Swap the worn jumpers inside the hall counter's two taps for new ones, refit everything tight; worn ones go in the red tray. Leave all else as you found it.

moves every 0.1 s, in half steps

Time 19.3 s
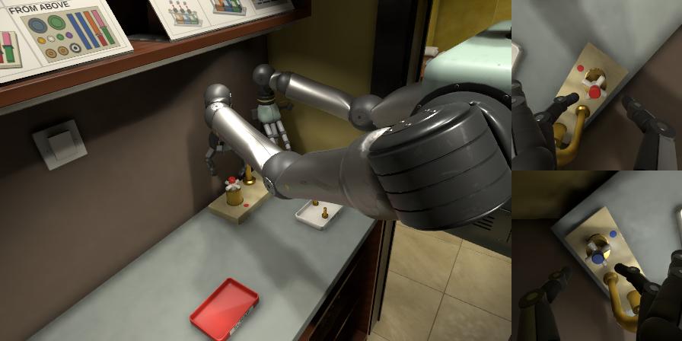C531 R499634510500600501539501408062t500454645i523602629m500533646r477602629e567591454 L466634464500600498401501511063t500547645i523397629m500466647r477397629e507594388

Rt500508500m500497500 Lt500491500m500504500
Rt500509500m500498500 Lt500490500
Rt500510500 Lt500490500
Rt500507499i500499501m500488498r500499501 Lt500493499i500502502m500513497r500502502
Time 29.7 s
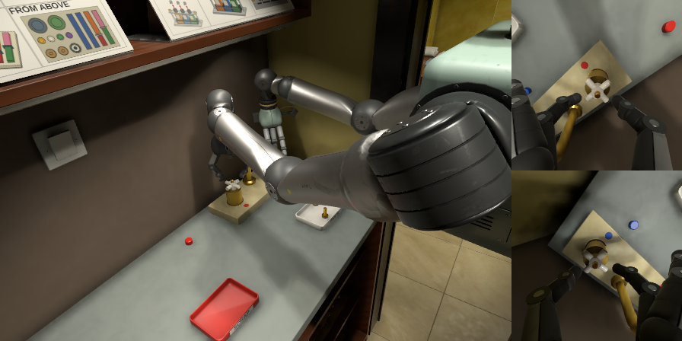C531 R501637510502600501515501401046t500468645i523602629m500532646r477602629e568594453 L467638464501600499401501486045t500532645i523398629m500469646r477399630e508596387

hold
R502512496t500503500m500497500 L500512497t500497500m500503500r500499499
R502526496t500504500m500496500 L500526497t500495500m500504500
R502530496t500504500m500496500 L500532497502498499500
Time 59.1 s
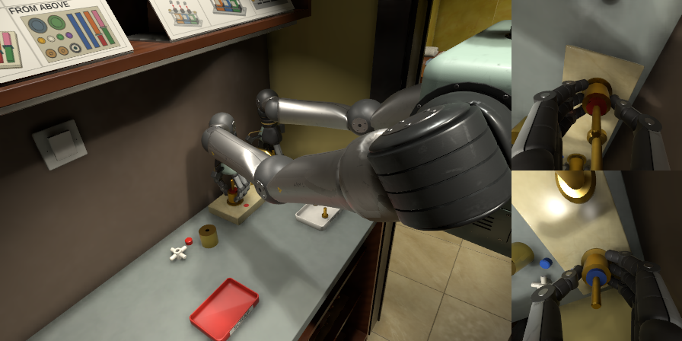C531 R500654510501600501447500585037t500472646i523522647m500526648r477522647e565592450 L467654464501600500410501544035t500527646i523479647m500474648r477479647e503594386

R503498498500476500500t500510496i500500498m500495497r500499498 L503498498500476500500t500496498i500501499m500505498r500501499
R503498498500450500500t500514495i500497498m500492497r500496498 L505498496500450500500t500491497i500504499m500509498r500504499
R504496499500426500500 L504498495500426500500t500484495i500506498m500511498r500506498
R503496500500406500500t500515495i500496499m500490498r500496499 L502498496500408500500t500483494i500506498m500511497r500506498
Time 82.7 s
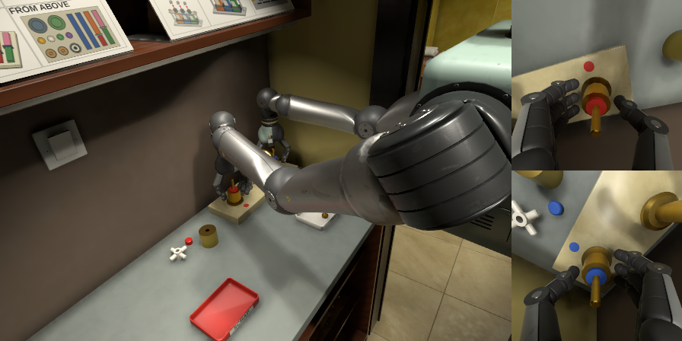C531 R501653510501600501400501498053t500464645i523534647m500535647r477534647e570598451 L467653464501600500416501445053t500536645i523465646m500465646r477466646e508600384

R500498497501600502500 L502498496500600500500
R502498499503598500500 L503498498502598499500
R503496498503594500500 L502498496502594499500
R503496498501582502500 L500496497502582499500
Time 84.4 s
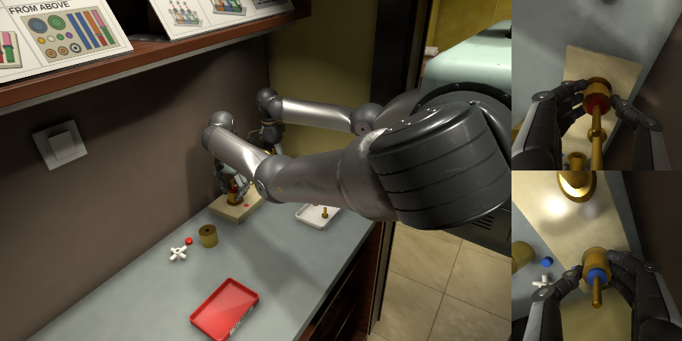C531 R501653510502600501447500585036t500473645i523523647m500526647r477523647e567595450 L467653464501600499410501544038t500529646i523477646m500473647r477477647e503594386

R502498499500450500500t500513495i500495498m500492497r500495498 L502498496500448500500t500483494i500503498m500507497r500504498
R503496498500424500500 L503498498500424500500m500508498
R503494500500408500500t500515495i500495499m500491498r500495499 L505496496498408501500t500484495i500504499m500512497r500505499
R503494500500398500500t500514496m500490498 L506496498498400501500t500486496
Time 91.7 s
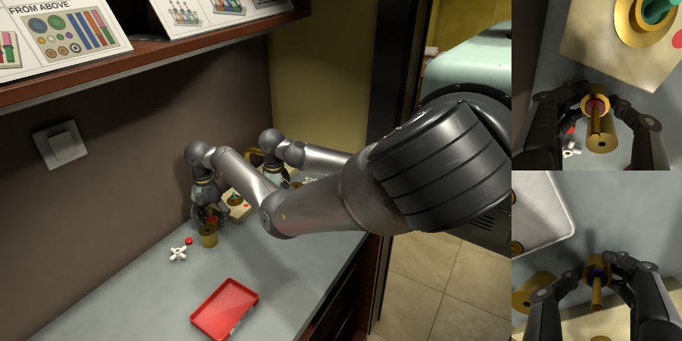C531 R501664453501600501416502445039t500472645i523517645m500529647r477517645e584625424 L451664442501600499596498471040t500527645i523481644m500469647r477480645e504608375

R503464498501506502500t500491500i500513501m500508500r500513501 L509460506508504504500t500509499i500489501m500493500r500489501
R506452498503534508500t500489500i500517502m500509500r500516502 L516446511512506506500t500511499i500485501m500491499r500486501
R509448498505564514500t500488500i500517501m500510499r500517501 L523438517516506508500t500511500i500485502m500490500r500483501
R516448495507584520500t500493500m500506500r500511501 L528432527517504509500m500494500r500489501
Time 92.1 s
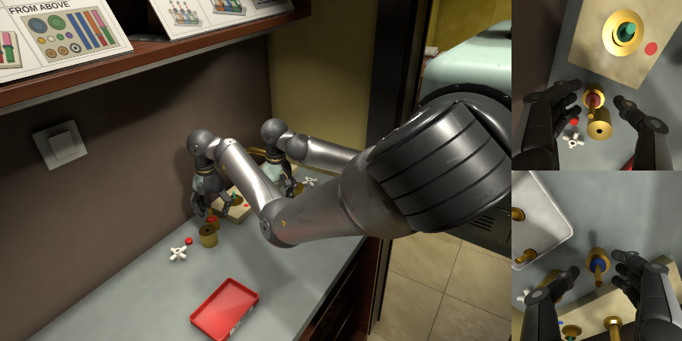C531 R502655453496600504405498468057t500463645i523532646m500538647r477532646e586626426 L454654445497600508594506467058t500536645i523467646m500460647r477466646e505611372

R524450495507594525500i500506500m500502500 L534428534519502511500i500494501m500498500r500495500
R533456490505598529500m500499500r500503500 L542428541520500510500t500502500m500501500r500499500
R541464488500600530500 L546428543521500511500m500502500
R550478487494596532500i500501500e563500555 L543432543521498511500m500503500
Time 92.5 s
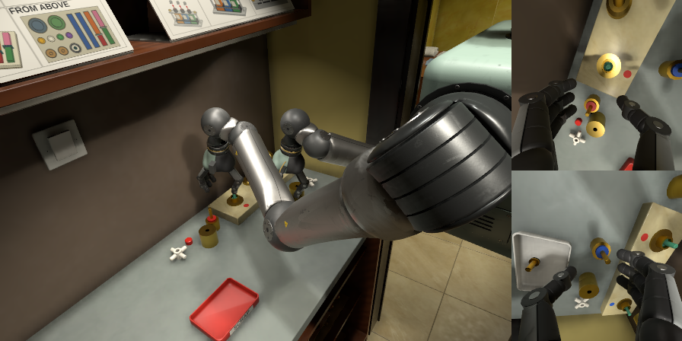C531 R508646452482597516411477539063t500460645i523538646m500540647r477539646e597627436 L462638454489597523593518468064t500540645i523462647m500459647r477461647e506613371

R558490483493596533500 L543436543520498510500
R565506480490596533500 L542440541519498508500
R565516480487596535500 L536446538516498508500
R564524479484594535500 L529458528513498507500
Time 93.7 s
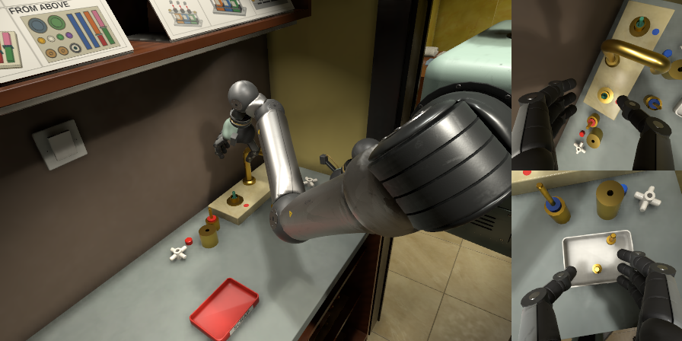C531 R538655444465587536569498572062t500460645i523539646m500540647r477539646e629614464 L473621467479589541591533475062t500540645i523462647m500461647r477461647e509611375

R499498496500500500500
hold
hold
R496498495 L497498492 B500500498
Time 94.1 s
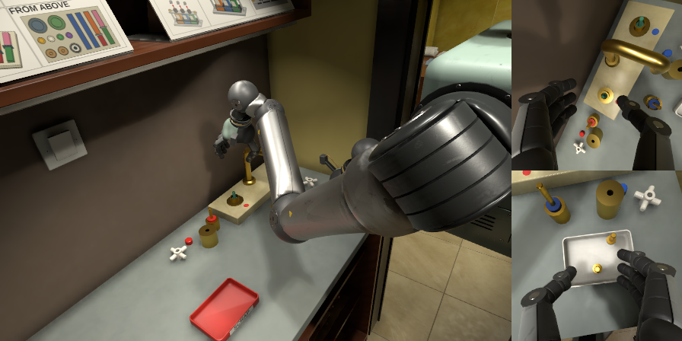C531 R538655444465587535569498572062t500460645i523539646m500540647r477539646e629614464 L473621467479589541591533475062t500540645i523462647m500461647r477461647e509611375

R491498492500498500500 L490498487500498500500 B500500495
R487498490500496500500 L484498479500494500500 B500500491
R483498485500494500500 L478498472500494500500 B500500487
R481498482500492500500 L474498467500494500500 B500500483
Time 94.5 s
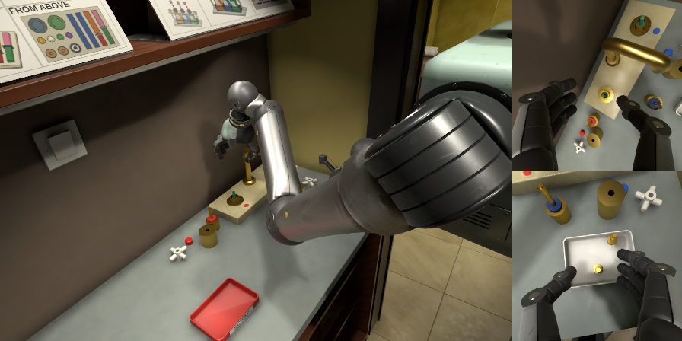C531 R537655443465587535569498573062t500460645i523539646m500540647r477539646e630616462 L473621467479589541591533475062t500540645i523462647m500461647r477461647e507612375

R476498480500492500500 L470498463500492500500 B500500481
R475498479500492500500 L469498463500492500500 B500500480
R475498480501492502500 L467498462500492500500 B500500480
R476498482501492501500 L468498464500492500500 B500500481
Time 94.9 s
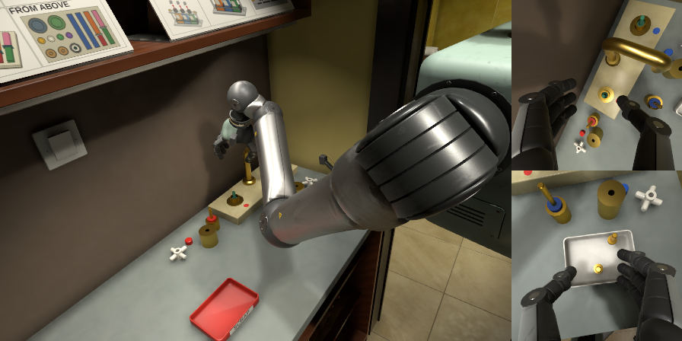C531 R537655443465587535569498573062t500460645i523539646m500540647r477539646e632619456 L473621467479589541591533475062t500540645i523462647m500461647r477461647e504614375

R478498482500492500500 L472498466500492500500e478500482 B500500482
R481498482500494500500 L477500470500494500500e479500484 B500500484
R485498487500496500500 L482498476500496500500 B500500488
R492498491 L487498484500496500500 B500500492
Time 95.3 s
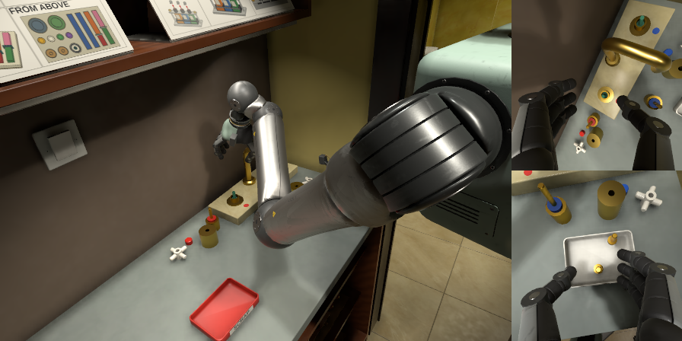C531 R537655443465587535569498573062t500460645i523539646m500540647r477539646e633621452 L473621467479589541591533475062t500540645i523462647m500461647r477461647e500614375

R496498493500498500500
hold
L503498497
hold
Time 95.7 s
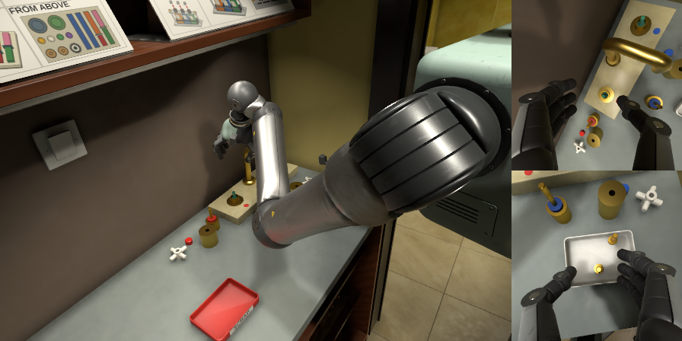C531 R537655443465587535569498573062t500460645i523539646m500540647r477539646e633621452 L472621467479589541591533476062t500540645i523462647m500461647r477461647e500614375

hold
hold
Le513506501
Le523514500
Le530518498
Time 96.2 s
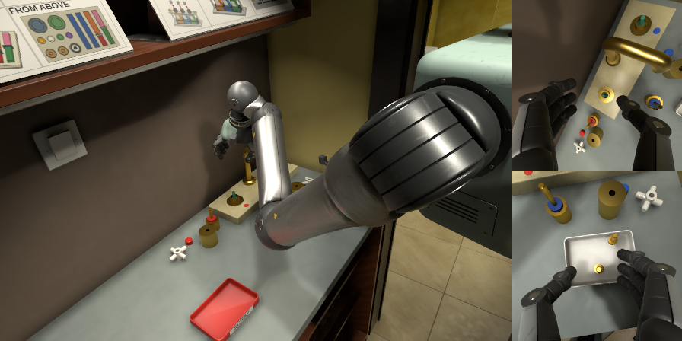C531 R537655443465587535569498573062t500460645i523539646m500540647r477539646e633621451 L473621467479589541591533476062t500540645i523462647m500461647r477461647e502616375

Le531518500
Le530516501
Le527512501
Le528510503
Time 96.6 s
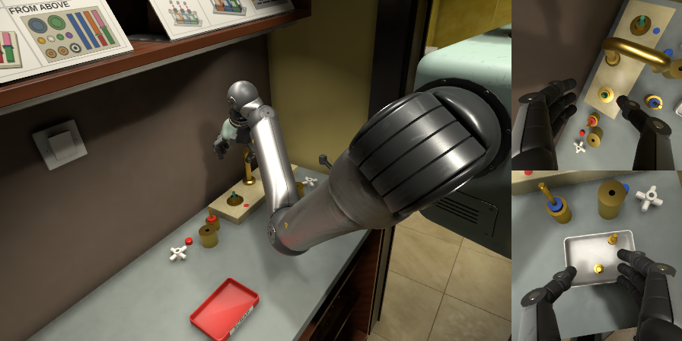C531 R537655443465587535569498573062t500460645i523539646m500540647r477539646e633621452 L473621467479589541591533476062t500540645i523462647m500461647r477461647e508619374

L500498497e527508504
Le526508505
Le526504508
Le524502510
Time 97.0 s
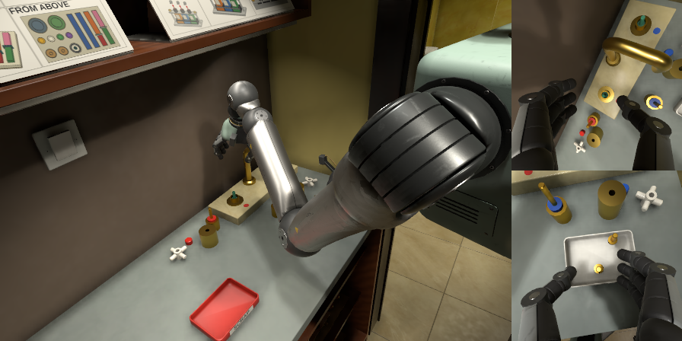C531 R537655443465587535569498573062t500460645i523539646m500540647r477539646e633621451 L472621467479589541591533476062t500540645i523462647m500461647r477461647e513621375

Le523500511
Le520498514
Le519496515
Le517494517
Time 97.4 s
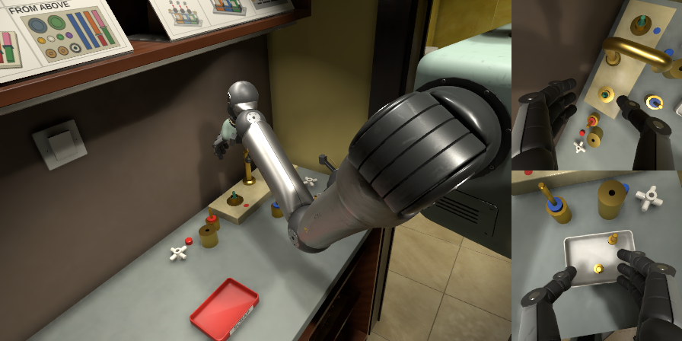C531 R537655443465587535569498573062t500460645i523539646m500540647r477539646e633621452 L473621467479589541591533476062t500540645i523462647m500461647r477461647e518621378

R500498497500492500500t500503500i500497500m500497500r500497500 L507492507500498500500t500497500i500503500m500503500r500503500e510488521
R500496497499478499500t500507500i500493500m500493500r500493500 L520478525499494499500t500493500i500507500m500507500r500507500e499478527
R501496499499466499500t500510500i500490500m500490500r500490500 L536466546500490497500t500490500i500510500m500510500r500510500
R503498500500458500500t500512500i500489500m500489500r500489500 L550462563500488494500t500488500i500511500m500511500r500511500
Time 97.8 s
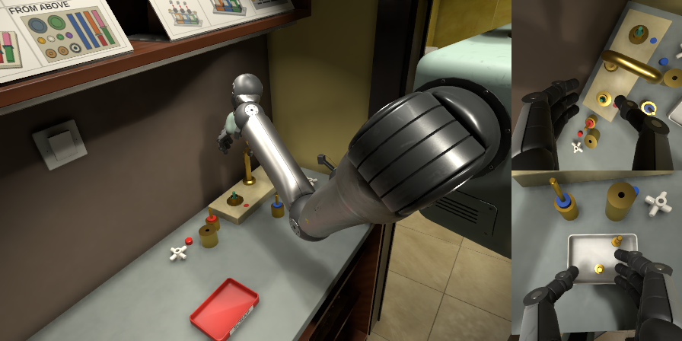C531 R537655443461587529557499582052t500465645i523533646m500534647r477533646e637629440 L477617473479589540593531480051t500535645i523467647m500467647r477467647e519617383

R504500499500456500500t500512500i500489500m500489500r500489500 L560468576503482491500t500488500i500512500m500511500r500511500
R503500500501462501500t500501500i500499500m500499500r500499500 L562480583504478490500t500497500i500502500m500502500r500501500
R503502500503470503500t500506498i500497499m500497499r500497499 L562500586504474487500t500492498i500504499m500504499r500504499
R503502500t500502500i500498500m500498500r500498500 L559522583507470484500t500497500i500503500m500503500r500502500
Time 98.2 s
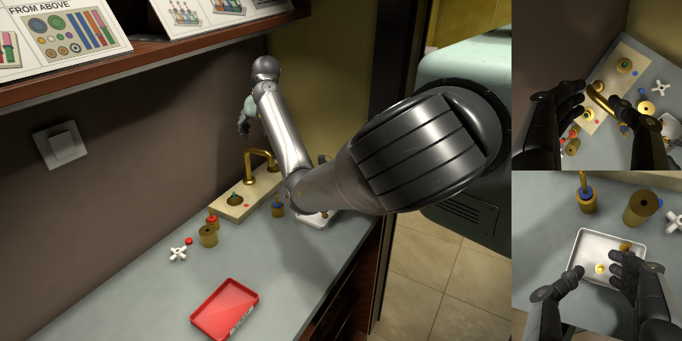C531 R537655443453587516532500595037t500472645i523526646m500527646r477526646e635639408 L490614491479590537597524495034t500526645i523475647m500474647r477474646e517606393

R500500500503496500500t500504500i500496500m500495500r500496500 L554548576511466483500t500497500i500502500m500502500r500501500
R500498500t500503501i500496501r500496501 L546574565513464482500t500493498i500504499m500504499r500503499
Rt500503500i500499500m500498500r500499500 L534590548514464483500t500499500i500501500m500502500r500502500
Rt500500501 L524600532517466483500t500498500i500502500m500502500r500501500
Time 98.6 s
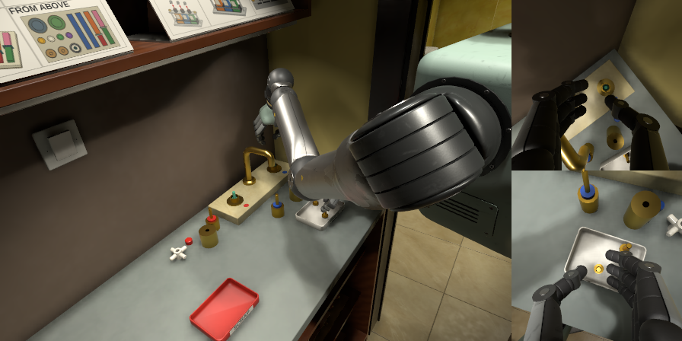C531 R537655444453587516530499595028t500477645i523522647m500522646r477522647e635639407 L500629506481590539597511524025t500521644i523479646m500478646r477477646e521603397

Rt500501500i500499500m500499500r500499500 L514596520517474486500t500494498i500504499m500504499r500503499e513520487
Rt500507498i500496499m500496499r500496499 L509586508515480490500t500501500i500500501m500501500r500501500e508524483
Rt500501500i500500501m500500501r500500501 L504558501513488493500t500502501i500499501r500501501e506522486
Ri500500501m500500501r500500501 L501528499r500500501
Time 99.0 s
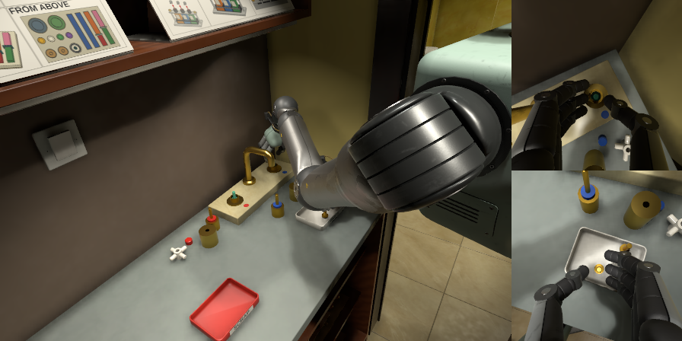C531 R537655444453587516530498595023t500480644i523520646m500520646r477520646e635639406 L502647509481587545592500539023t500520644i523480647m500480646r477479646e523607394

Ri500501500m500501500r500501500 Li500499500
Lm500499500
Lt500501500
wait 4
R499498499
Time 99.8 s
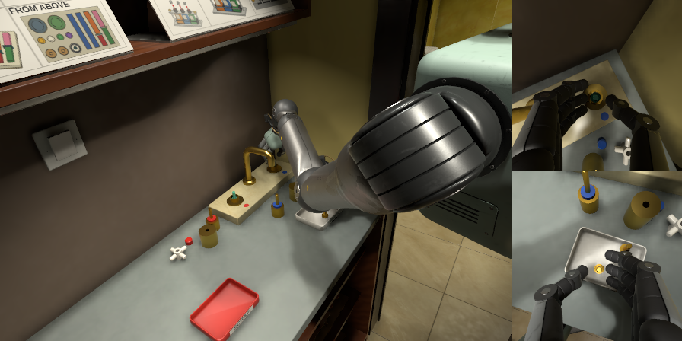C531 R537655444453587516530498595026t500478645i523521646m500521646r477521646e635639407 L502647509482587546592499539026t500523645i523479647m500479646r477479647e523608393

hold
hold
hold
R500510500 L500510500
R500522500 L499522501
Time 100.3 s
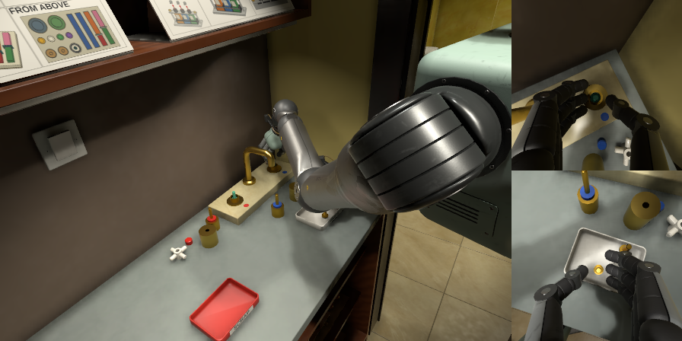C531 R537655444453587516530498595026t500478645i523521646m500521646r477521646e634639404 L502648509482587546592499539026t500523645i523479647m500479646r477479647e523608393

R500524497 L499526499
R501520496501500499500 L500522497
R503512497 L500512497
L501502499
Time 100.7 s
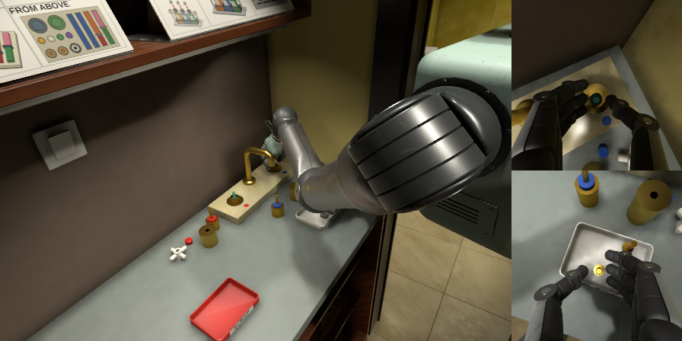C531 R537661444453587516530498595026t500478645i523521646m500521646r477521646e632639395 L502653509482587545592499539026t500523645i523479647m500479646r477479647e523608393

R501500499
hold
Lt500495501m500503501
Lt500492499m500507498
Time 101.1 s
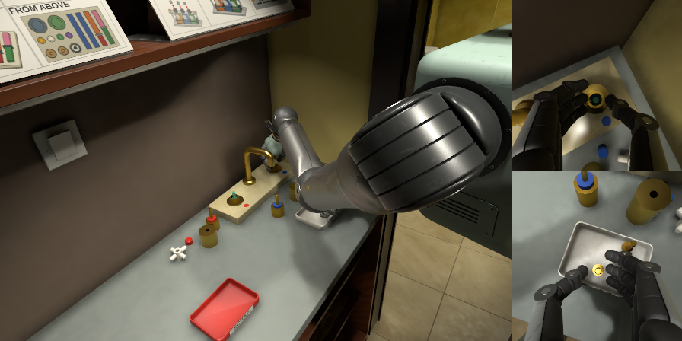C531 R537661444453587516530498595026t500478645i523521646m500521646r477521646e632639395 L502653510482587545592499539023t500521645i523479647m500480647r477479647e523608393

Lt500492499
L500498497t500491498m500507498
Lt500491498m500506498
Lt500492498m500505499
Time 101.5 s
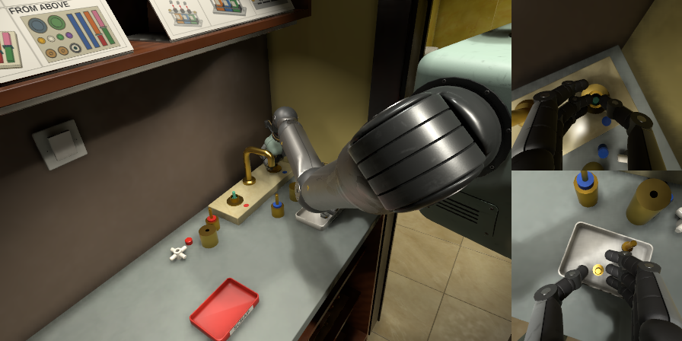C531 R537661444453587516530498595026t500478645i523521646m500521646r477521646e632639395 L502653510482587546592499539007t500512644i523479647m500487644r477479647e523608393

Lt500492498m500506498
Lt500492498
Lt500492498
Lt500492497
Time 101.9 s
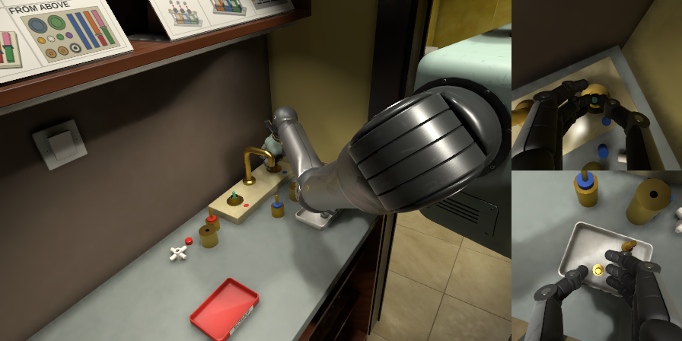C531 R537661444453587516530498595026t500478645i523521646m500521646r477521646e632639395 L502653510482587546592499539005t500509644i523479647m500486645r477479647e523608393

Lm500507497
Lm500508497
hold
Rt500505501m500497501
Rt500508499m500493498
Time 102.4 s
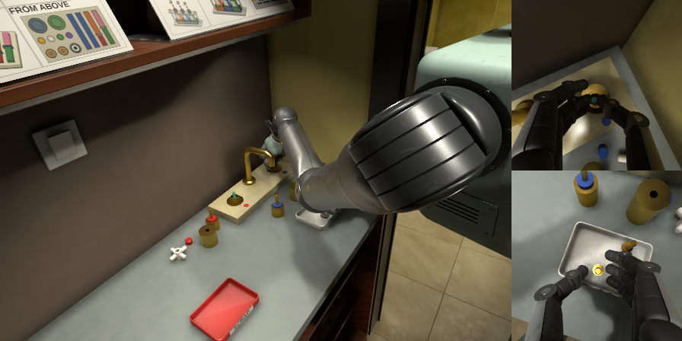C531 R537661444453587516530498595025t500478645i523521646m500521646r477521646e632639395 L502653510482587546592499539005t500509644i523479647m500486645r477479647e523608393

Rt500508498
Rt500509498m500493498
Rt500508498m500494498
Rt500508498
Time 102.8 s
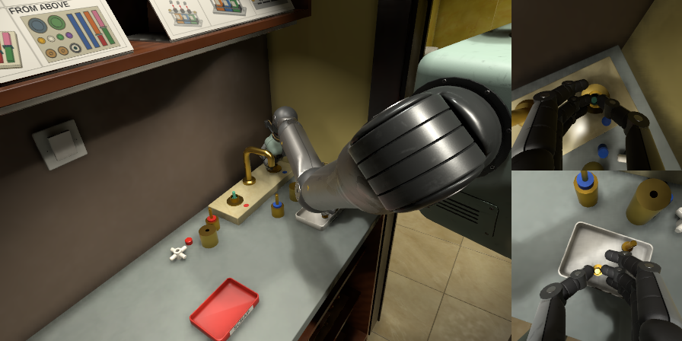C531 R537661444453587516530498595008t500488643i523521646m500513644r477521646e632639395 L502653510482587546592499539005t500509644i523479647m500486645r477479647e523608393

Rt500507498m500494498
Rt500507499
hold
hold
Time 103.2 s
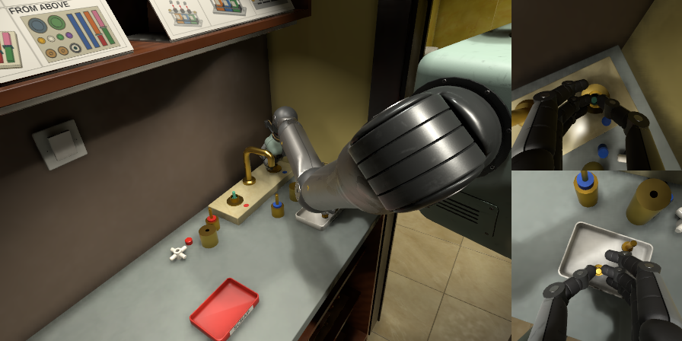C531 R537661444453587516530498595006t500490644i523521646m500514645r477521646e632639395 L502653510482587546592499539005t500509644i523479647m500486645r477479647e523608393

hold
hold
R499486499
R499476499
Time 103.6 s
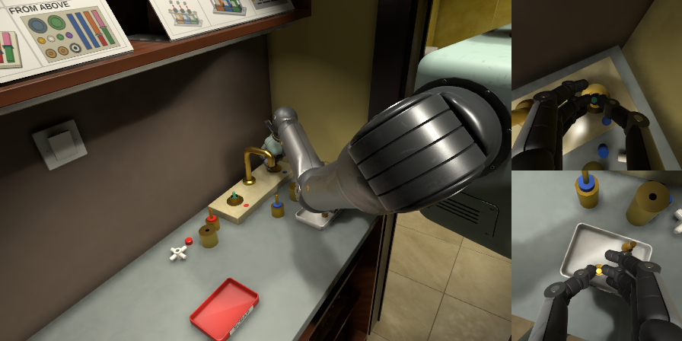C531 R537659444453587517530498595006t500491644i523521646m500514645r477521646e632639398 L502653509482587546592499539005t500509644i523479647m500486645r477479647e523608393

R500480500
hold
hold
hold
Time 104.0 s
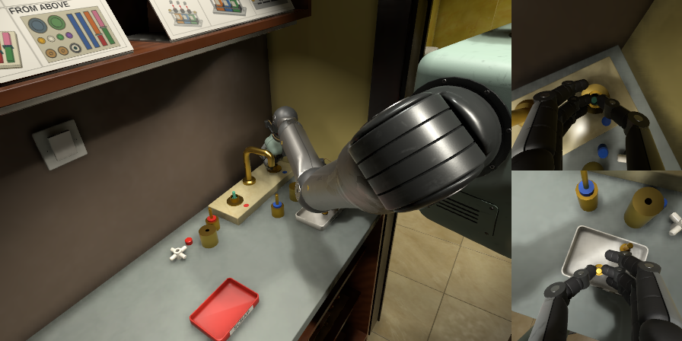C531 R537658444453587516530498595006t500491644i523521646m500514645r477521646e634639403 L502653510482587545592499539005t500509644i523479647m500486645r477479647e523608393

L500476497
L500454497
L501442499
L506444494500498500500
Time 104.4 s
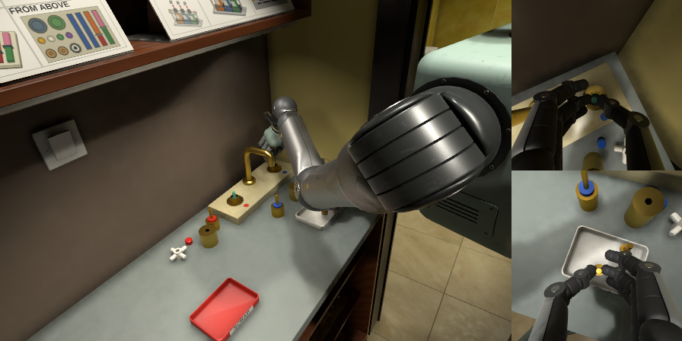C531 R537658444453587516530498595006t500491644i523521646m500514645r477521646e634639403 L502644510482587546592499539005t500509644i523479647m500486645r477479647e523607394

L524448476497496503500
L545448454496494504500
L557452427496494507500
L561456403496492507500
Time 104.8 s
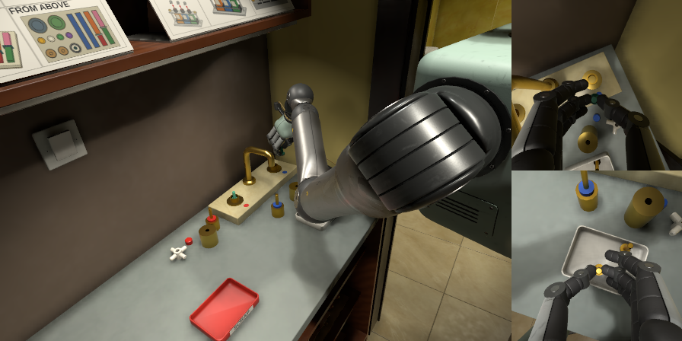C531 R537658444453587516530498595006t500491644i523521646m500514645r477521646e634639403 L512633498476587543590504543005t500509644i523479647m500486645r477479647e522612390

L549468385494490506500
R500498497 L533478375494488503500
L510490373496486501500e458538431
L492500371496486501500
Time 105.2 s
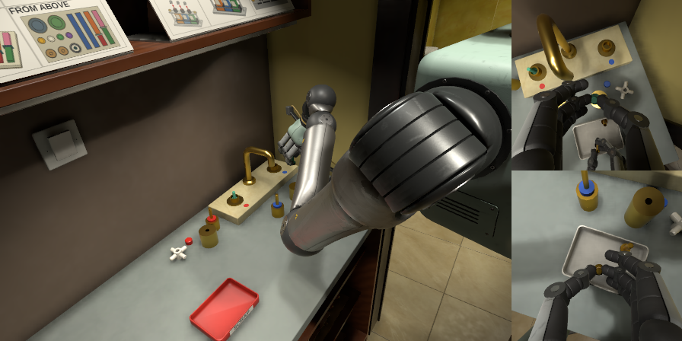C531 R537658444453587516530498595006t500491644i523521646m500514645r477521646e634639403 L517629471470588538586507551005t500509644i523479647m500486645r477479647e514621375

L476508370497484500500
R500494500 L466512374500482497500
R490478513500504500500 L458518377500480497500
R478460528499510501500 L451520382500480497500
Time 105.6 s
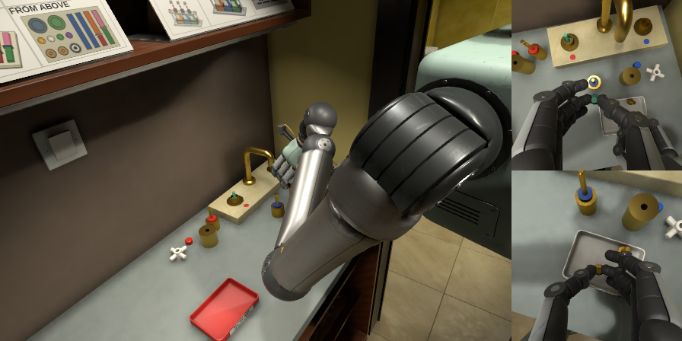C531 R535654446454587517532498595006t500491644i523521646m500514645r477521646e633639407 L509632443467588534578505562005t500509644i523479647m500486645r477479647e503627355

R465448553499516501500 L447522383500478497500
R458446571499518501500 L444524386500478497500
R453454591499522501500 L440526385499478499500
R451468601499524501500 L440524387500478500500
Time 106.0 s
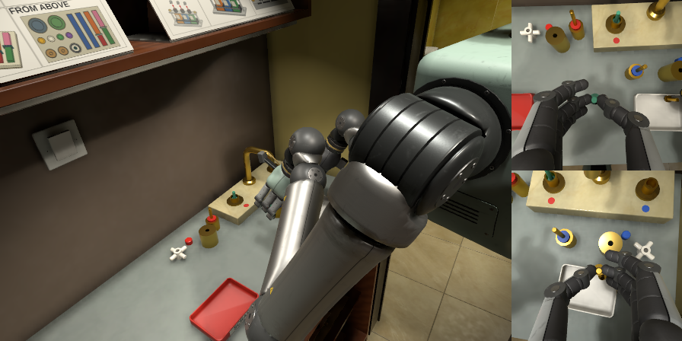C531 R526645463456587523546500589006t500491644i523521646m500514645r477521646e621635423 L496638419464588529567503574005t500509644i523479647m500486645r477479647e496628329

R450482608499524501500 L440524390501478499500
R447492614500526503500 L437528390503478500500
R446502612501526501500 L435530394503478500500
R446508609503526500500 L435532397501480501500
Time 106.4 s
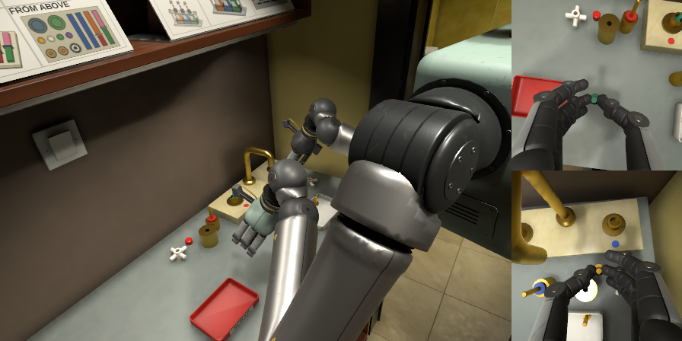C531 R514644489461587530562501578006t500491644i523521646m500514645r477521646e600628425 L482644395460588525554501584005t500509644i523479647m500486645r477479647e496623301

R444514602503524497500 L436536403501482501500
R443520592504522496500 L436540409504482501500
R450518568504518496500e441448520 L448540427503486503500
R459516550504514496500e463458529 L463536444500492503500
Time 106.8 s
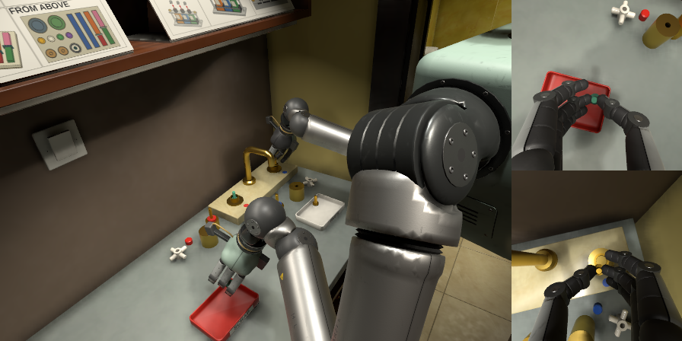C531 R501648507469588536573498568006t500491644i523521646m500514645r477521646e582616428 L469653376457587523545499589005t500509644i523479647m500486645r477479647e514623284

R479508527e483476517 L481522470
R494502509503502500500 L496510490499498501500
hold
hold
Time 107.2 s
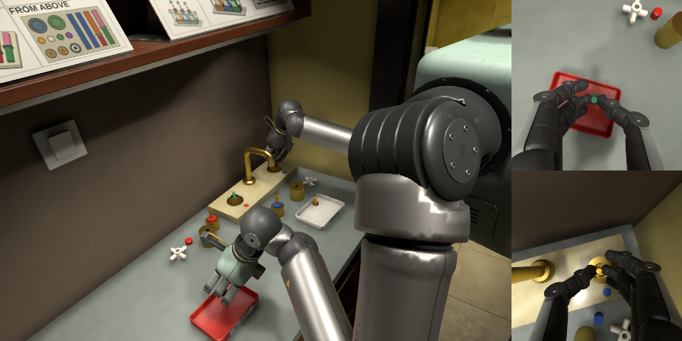C531 R499649509470588538574496567006t500491644i523521646m500514645r477521646e580613431 L467655374456587522544500590005t500509644i523479647m500486645r477479647e523626285

hold
hold
hold
hold
hold
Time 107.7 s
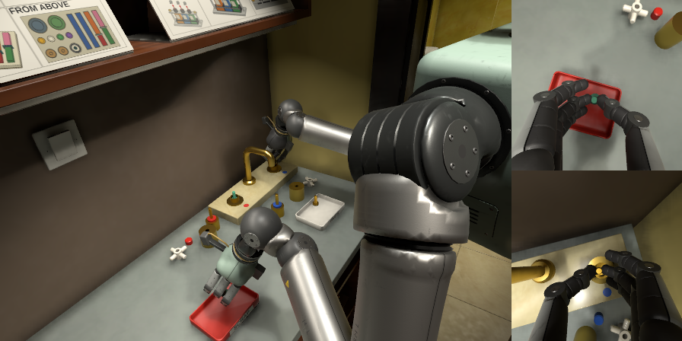C531 R499649509470587538574496567006t500491644i523521646m500514645r477521646e580613431 L467655374456587521544500590005t500509644i523479647m500486645r477479647e522626285

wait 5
R503498500
R504498501 L504498501
hold
R506498500 L504498501
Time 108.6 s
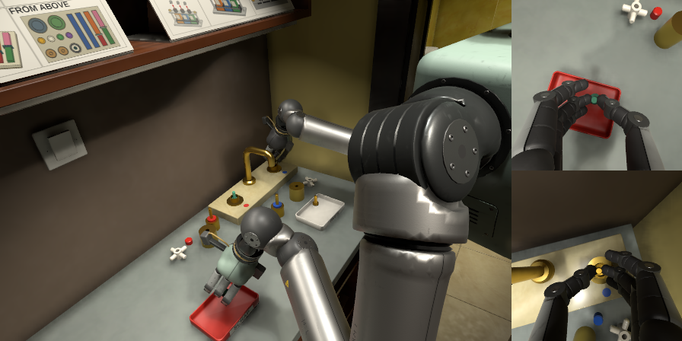C531 R499649509470587538574496567006t500491644i523521646m500514645r477521646e581613431 L467655374456587522544500590005t500509644i523479647m500486645r477479647e522626285

hold
hold
hold
R507498499 L503498497
R511500500 L503498494
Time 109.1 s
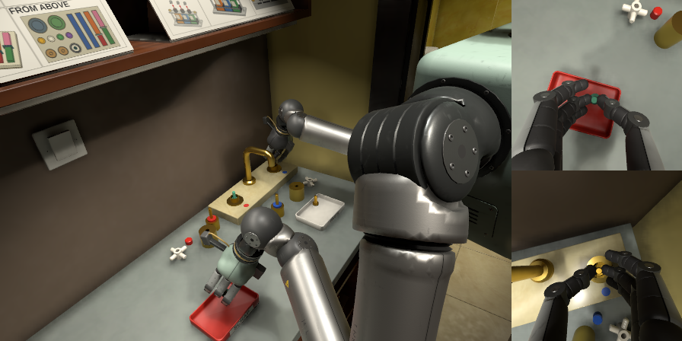C531 R500649509470587538574496567006t500491644i523521646m500514645r477521646e581613431 L467655374456587522544500590005t500509644i523479647m500486645r477479647e522625285

R510502501 L504502496
R506502500 L504504499
R503504500 L503508500
R501508499 L503510500
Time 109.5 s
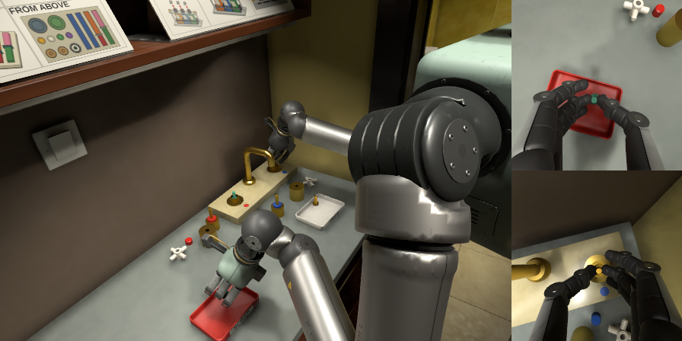C531 R501650509470588538574496567006t500491644i523521646m500514645r477521646e581614430 L467657374456587521544500590005t500509644i523479647m500486645r477479647e524626285

R501508499 L503510500
R503506500 L501508499
R503506500 L504508499
R504508499 L504508499
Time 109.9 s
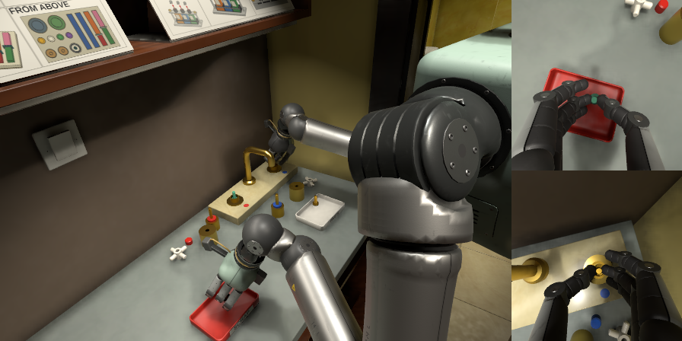C531 R501652509470587538574496567006t500491644i523521646m500514645r477521646e581614429 L467659374456587522544500590005t500509644i523479647m500486645r477479647e528628287

R503508497 L503510500
R501506499 L501508499
R503498500 L503494500
hold
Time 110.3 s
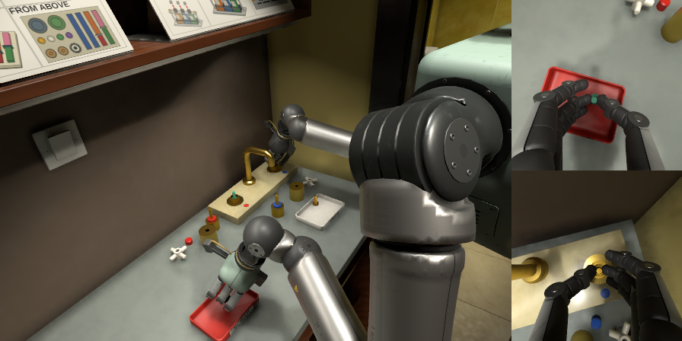C531 R501653509470587538574496567006t500491644i523521646m500514645r477521646e581614429 L467660374456587522544500590005t500509644i523479647m500486645r477479647e530629288

hold
hold
hold
hold
